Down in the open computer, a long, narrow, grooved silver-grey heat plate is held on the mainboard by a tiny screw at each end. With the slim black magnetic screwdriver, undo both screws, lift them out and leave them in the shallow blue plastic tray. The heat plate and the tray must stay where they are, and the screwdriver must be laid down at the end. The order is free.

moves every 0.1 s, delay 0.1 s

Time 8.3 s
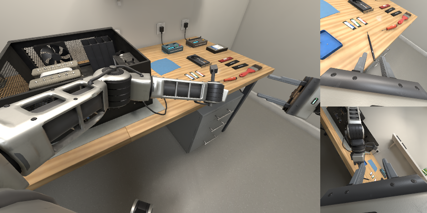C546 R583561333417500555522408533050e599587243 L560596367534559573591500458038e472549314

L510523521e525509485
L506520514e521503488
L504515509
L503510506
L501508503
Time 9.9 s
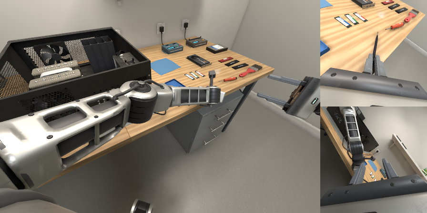C546 R583561333417500555522408533050e599587243 L566608379533558574591500459007e487554305

hold
L500495499
L500485499
L499471500499500501500
L496461499498501501500
L489455493495502503500
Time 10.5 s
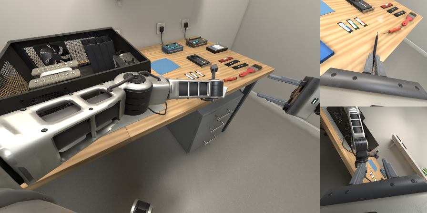C546 R583561333417500555523408533050e599587243 L565602379533559574591500459007e484550308

R498500501 L480452488492503505500
R490500506 L472454482490504506500
R480500513 L466458478489504506500
R469500521 L461462476489505506500
R461500526 L459465475489505506500
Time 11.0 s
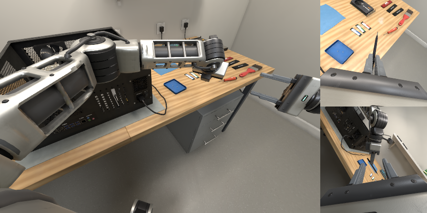C546 R577561337417500555523409534050e597587244 L551575369532573561588501453007e466533318

R457500529 L457466475489504506500
R456500529e478501523 L459467475489504506500
R456501529e476500523 L465472479491504504500
R456500529e477497523 L473478483494503503500
R457500529e478495523 L482485489496501502500
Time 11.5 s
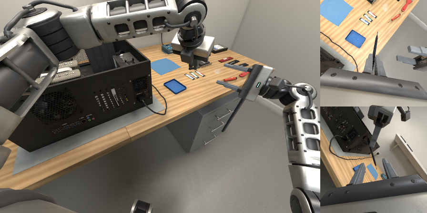C546 R555561352416500555522408534050e586588256 L532559358529584545584500446007e446522320

R458500528e478493522 L489491494
R464501524e480493519 L495496498
R472501519e484493515
R482501513e489495510
R488500508500500499460
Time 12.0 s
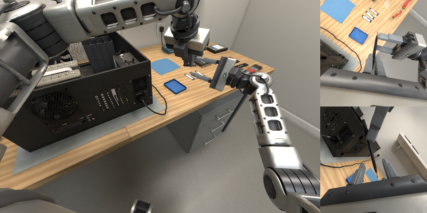C546 R533562366416500555522408533050e575584267 L526554354528586542584500445007e441520319

R494500504500500500460
R499500502500501500464
L500500500
hold
hold
hold
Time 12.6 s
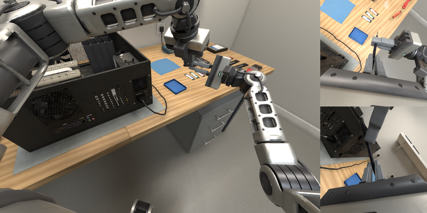C546 R531561368417500555522408533008e573583269 L526554354528586542584500445007e441520319

R500501500500500500500
R501501500
hold
hold
L499500500500500500519
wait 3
R500499500492500505500 L502496502
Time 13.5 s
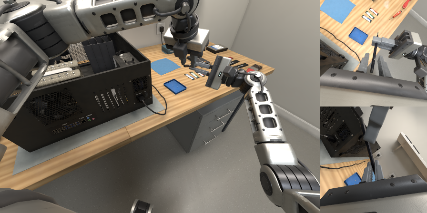C546 R531562368417500555522408533008e573583269 L526554354528586542584500445026e441520319

R500499500478500514500 L505490507
R500499500469500521500 L508487511
R500500500466500523500 L508488513
R500500500474500517500 L506491510
R500500500488500508500e497500501
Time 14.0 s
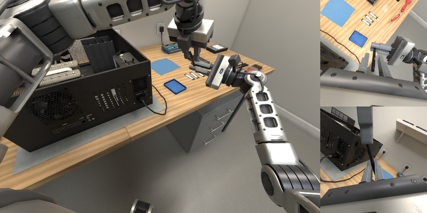C546 R531562368417500555544439566008e574583269 L529550358528587542584500445026e445518319

L501499501500500500474
hold
R500500500500500500500
hold
L499500500
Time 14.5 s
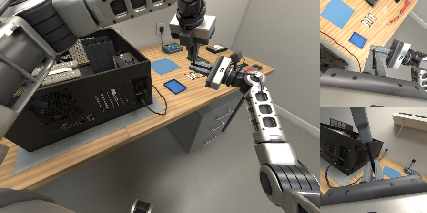C546 R531562368416500555548450572008e573583269 L530549360528587542583499445008e446517319

hold
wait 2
R501500500500500500540
R501500500500500500540
R501500500500500500538
R500500500
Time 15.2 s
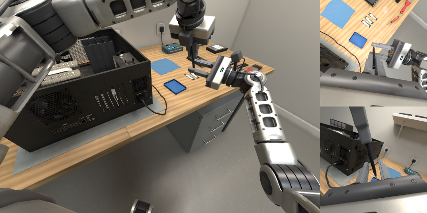C546 R531562368416500555547450572043e573583269 L529549360528587542584500445008e446517319

R501500500 L499500501
R506500496 L490500507
R512500492 L478498514
R519500487 L466491517
R525500483 L457482518500501502500
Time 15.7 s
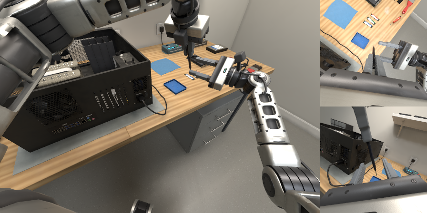C546 R534562366416500555547449572050e575584267 L525548363528587542584500445008e442518319

R528500481 L458470513499507507500
R527500482 L465461506498514512500
R523500485 L469459500500524518500
R518499488500500500500 L469463497502533522500
R512500491 L465471494504538522500
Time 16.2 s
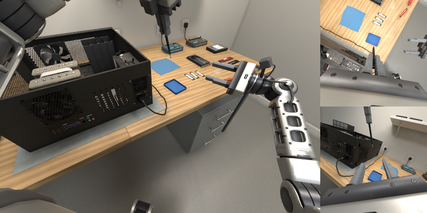C546 R547562358417500555548449572050e583587260 L505534368522590537573509433008e435510316

R508500495 L460479491504540521500
R503500498 L455486490505540519500
R501500499 L453491489505541518500
L452495488505541518500e463501486
L452500488503541518500e463497481
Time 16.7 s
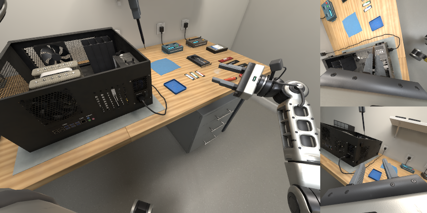C546 R552562354416500555548449572050e585587257 L481521363510594533494534406008e423505311

L453506491500541518500e468500483
L456512494497541518500e475507488
L462522499493541516500e482507491
L468530504489541514500e490507496
L477537509487542511500e498511503
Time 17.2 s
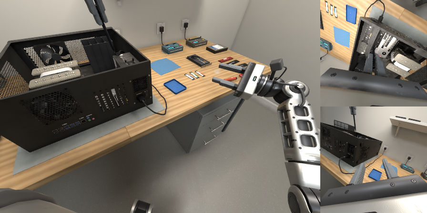C546 R552561354416500555547449572050e585587258 L457526359503597526421518441008e407507303

L485544511487543508500
L493549511488543505500
L498549509490542503500
L500543506494533501500
L500535503498521500500
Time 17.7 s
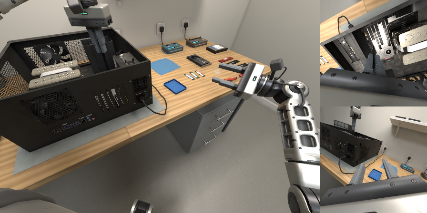C546 R552562354417500555547449572050e585587257 L449550364500600502401500515008e408515307

L499524500500510500500
L500516500
L500509500
L500504500
L500501500
